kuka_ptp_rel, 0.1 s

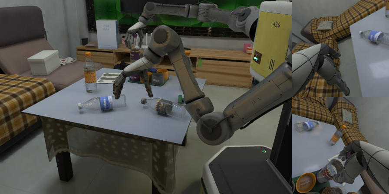R joints 36 89 -30 78 108 -60 -28, 608 -658 731, 0 0 -100, 92 38 0, 54, tips 13 14 134, 25 84 135, 7 85 135, -11 80 131. L joints 40 -5 -30 110 -7 -115 38, 597 0 684, 0 0 -100, -100 0 0, 104, tips 9 10 133, 25 -112 135, 6 -113 135, -11 -113 131. Torso joints 423. Base. Camera 570 801 1022, -2 -92 -40, -100 2 0

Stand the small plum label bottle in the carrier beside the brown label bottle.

R: PTP_REL {A1 0.61, A2 -0.58, A3 -0.11, A4 -1.00, A5 -0.05, A6 -0.77, A7 -0.35}
R: GRIP(39.7)
